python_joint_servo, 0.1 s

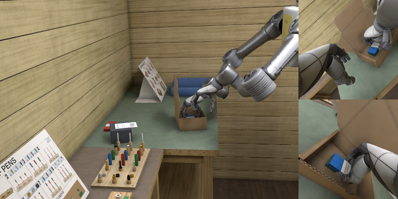R joints 46 30 -85 94 5 -71 80, 613 -70 42, 10 -20 -97, 98 19 7, 44, tips 13 18 134, 25 79 135, 6 77 133, -12 71 131. L joints 41 50 -77 125 7 -71 82, 535 119 152, 9 -3 -100, -97 23 -9, 61, tips 12 -12 134, 25 -89 135, 7 -90 135, -11 -90 131. Torso joints 914. Base. Camera 500 1900 720, 17 -95 -27, -99 -16 -5
right.servo_j([0.800, 0.528, -1.483, 1.646, 0.084, -1.245, 1.397])
right.gripper.move(0.044)
right.move_thumb(0.013, 0.018, 0.134)
right.move_index(0.025, 0.079, 0.135)
right.move_middle(0.006, 0.077, 0.133)
right.move_ring(-0.012, 0.071, 0.131)
left.servo_j([0.710, 0.872, -1.352, 2.188, 0.118, -1.240, 1.423])
left.gripper.move(0.061)
left.move_thumb(0.012, -0.012, 0.134)
left.move_index(0.025, -0.089, 0.135)
left.move_middle(0.007, -0.090, 0.135)
left.move_ring(-0.011, -0.090, 0.131)
torso.move(0.914)
base.move(0.000, 0.000, 0.000)

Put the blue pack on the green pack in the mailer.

right.servo_j([0.798, 0.525, -1.486, 1.635, 0.102, -1.235, 1.391])
right.move_thumb(0.013, 0.020, 0.134)
right.move_middle(0.006, 0.079, 0.134)
right.move_ring(-0.012, 0.072, 0.131)
left.servo_j([0.711, 0.873, -1.352, 2.189, 0.120, -1.241, 1.422])
left.gripper.move(0.062)
left.move_thumb(0.013, -0.012, 0.134)
left.move_middle(0.006, -0.090, 0.135)
